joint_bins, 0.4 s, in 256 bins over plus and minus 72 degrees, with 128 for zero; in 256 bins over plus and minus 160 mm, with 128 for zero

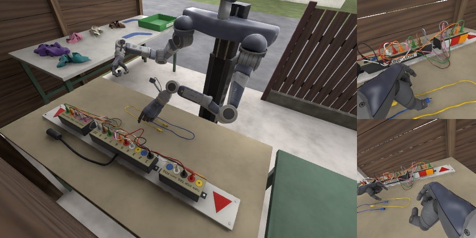R joints 98 51 -58 78 104 -89 -5, 398 -431 921, 8 82 -57, 100 -9 0, 11, tips 18 28 106, 18 65 108, 7 43 75, -10 41 66, -22 39 59. L joints 5 51 -71 87 17 -71 88, 519 -121 839, 5 -45 -89, -99 -12 0, 49, tips 15 -3 125, 15 -90 125, 7 -43 74, -10 -40 66, -21 -39 60. Torso joints 513. Base. Camera 953 408 1482, -59 -41 -70, -61 79 6

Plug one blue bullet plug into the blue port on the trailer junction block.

128 128 128 128 128 128 128 30 128 128 128 128 128 128 128 128 128 128 128 128 128 128 128 129 122 122 130 110 131 135 130 128 128 128 128 128 128 128 128 128 128 128 128 128 128 128 128 128 128 128
